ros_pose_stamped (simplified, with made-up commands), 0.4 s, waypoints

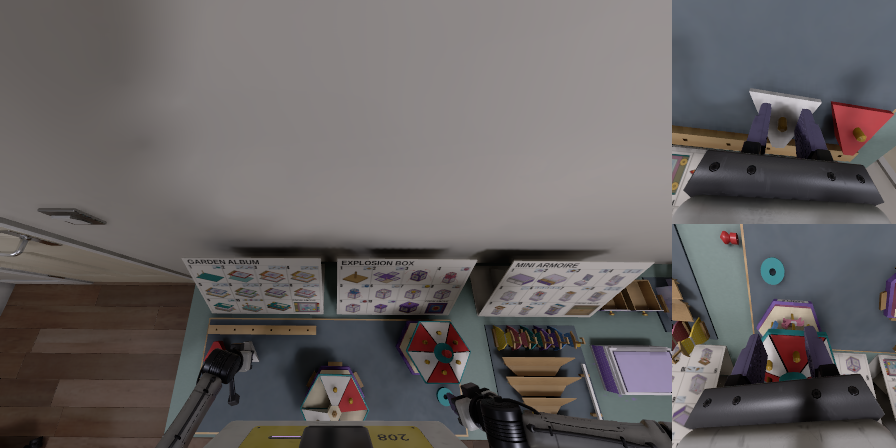R 22 -337 215, 0 0 -100, -25 97 0, 48. L 99 312 50, -1 0 -100, 1 100 0, 32. Base. Head 0 69. Camera 216 0 994, 36 0 -93, 0 -100 0
right_pose: {position: {x: 0.0222, y: -0.3369, z: 0.2146}, orientation: {x: 0.128, y: -0.992, z: -0.001, w: 0.000}}
right_gripper: {position: 0.0477}
left_pose: {position: {x: 0.0988, y: 0.3124, z: 0.0501}, orientation: {x: -0.005, y: -1.000, z: 0.000, w: 0.003}}
left_gripper: {position: 0.0321}
base: {forward: 0.0000, left: 0.0000, turn_left: 0.000}
head: {pan: 0.001, tilt: 1.198}

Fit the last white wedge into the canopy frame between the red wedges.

right_pose: {position: {x: 0.0224, y: -0.3366, z: 0.2143}, orientation: {x: 0.128, y: -0.992, z: -0.001, w: 0.000}}
left_pose: {position: {x: 0.0994, y: 0.3133, z: 0.0476}, orientation: {x: -0.001, y: -1.000, z: 0.000, w: 0.002}}
left_gripper: {position: 0.0001}
base: {forward: 0.0000, left: -0.0002, turn_left: 0.000}
